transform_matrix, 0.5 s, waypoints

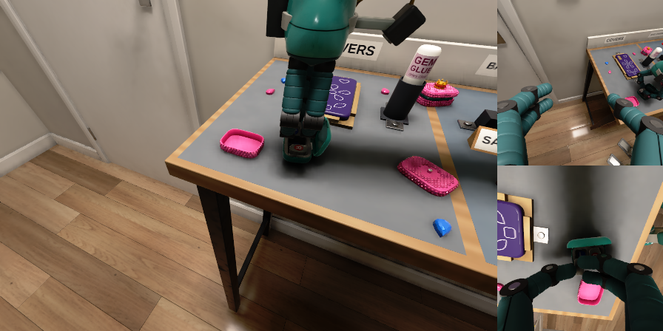R 414 -94 33, 0 0 -100, -95 30 0, 4, tips 0 -13 130, 12 5 129, -12 10 131. L 518 194 249, 52 -56 -64, -73 -68 1, 75, tips 0 46 146, 12 -45 147, -12 -45 147. Base. Head -6 45. Camera 189 -8 192, 71 -7 -70, -10 -99 0
right matrix: -0.301 -0.954 -0.001 0.414 -0.954 0.301 0.005 -0.094 -0.004 0.002 -1.000 0.033; gripper: 0.004; thumb: 0.000 -0.013 0.130; index: 0.012 0.005 0.129; middle: -0.012 0.010 0.131
left matrix: 0.440 -0.729 0.525 0.518 -0.461 -0.685 -0.565 0.194 0.771 0.006 -0.637 0.249; gripper: 0.075; thumb: 0.000 0.046 0.146; index: 0.012 -0.045 0.147; middle: -0.012 -0.045 0.147
base: 0.000 0.000 0.000
head: -0.101 0.781

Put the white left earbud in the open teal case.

right matrix: -0.297 -0.955 0.000 0.459 -0.955 0.297 0.004 -0.073 -0.004 0.002 -1.000 0.034; gripper: 0.000; thumb: 0.000 -0.011 0.128; index: 0.012 0.006 0.129; middle: -0.012 0.004 0.128
left matrix: 0.440 -0.729 0.524 0.518 -0.461 -0.685 -0.565 0.194 0.771 0.007 -0.637 0.248; index: 0.012 -0.046 0.147; middle: -0.012 -0.046 0.147
base: 0.000 -0.001 -0.001
head: -0.099 0.780
